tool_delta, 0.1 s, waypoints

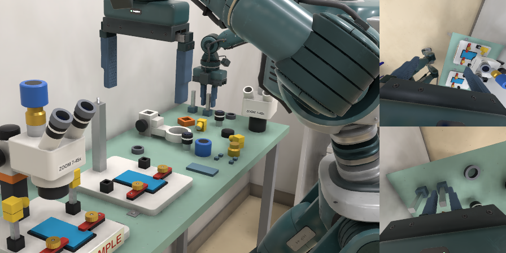R 88 513 1628, 0 100 0, 87 0 -50, 27. L -56 189 668, -1 100 1, -87 -1 48, 110. Base. Camera 541, 2 35 94, 100 -4 0

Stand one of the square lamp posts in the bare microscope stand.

R500500500500500500473 L500500500500500501500 B500500500
